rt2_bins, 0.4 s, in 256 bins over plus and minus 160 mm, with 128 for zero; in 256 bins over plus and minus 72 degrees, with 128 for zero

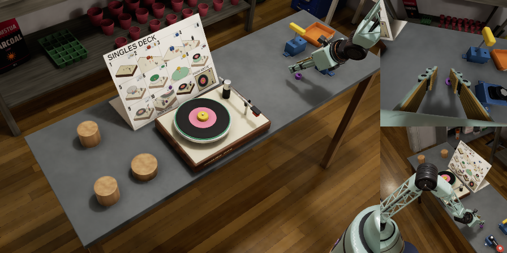R 772 -353 86, 65 1 -76, 3 -100 1, 44. Camera 0 806 1207, 52 -38 -76, -58 -81 1

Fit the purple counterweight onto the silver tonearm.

0 125 110 118 129 128 126 186
